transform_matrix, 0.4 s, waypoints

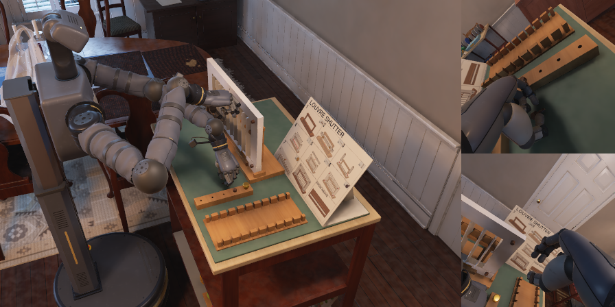R 515 -284 358, 34 -1 -94, 94 -5 34, 23, tips 15 28 125, 24 66 126, 6 66 126, -10 40 66, -21 39 59. L 513 -245 19, 0 0 -100, -10 100 0, 8, tips 17 -31 107, 18 -64 108, 6 -43 74, -10 -40 66, -21 -39 60. Base. Camera 47 -1435 1191, 30 72 -63, 92 -39 -1
right matrix: 0.053 0.939 0.340 0.515 0.999 -0.051 -0.014 -0.284 0.004 0.341 -0.940 0.358; gripper: 0.023; thumb: 0.015 0.028 0.125; index: 0.024 0.066 0.126; middle: 0.006 0.066 0.126; ring: -0.010 0.040 0.066; little: -0.021 0.039 0.059
left matrix: -0.995 -0.099 0.001 0.513 -0.099 0.995 0.001 -0.245 -0.001 0.000 -1.000 0.019; gripper: 0.008; thumb: 0.017 -0.031 0.107; index: 0.018 -0.064 0.108; middle: 0.006 -0.043 0.074; ring: -0.010 -0.040 0.066; little: -0.021 -0.039 0.060
base: 0.000 0.000 0.000

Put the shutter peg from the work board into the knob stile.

right matrix: 0.052 0.939 0.340 0.516 0.999 -0.051 -0.014 -0.283 0.004 0.341 -0.940 0.358
left matrix: -0.995 -0.099 0.003 0.513 -0.099 0.995 0.001 -0.245 -0.003 0.000 -1.000 0.007; thumb: 0.017 -0.030 0.107; middle: 0.005 -0.043 0.074; ring: -0.010 -0.040 0.067
